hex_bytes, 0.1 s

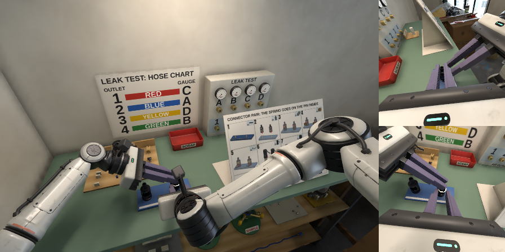R -40 491 362, -21 63 75, 96 0 27, 24. L -52 476 391, 85 51 14, 16 0 -99, 12. Base. Camera 558, 0 56 83, 100 0 0

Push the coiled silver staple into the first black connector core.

800800800800800800DB1800800800800800800EF0800800800
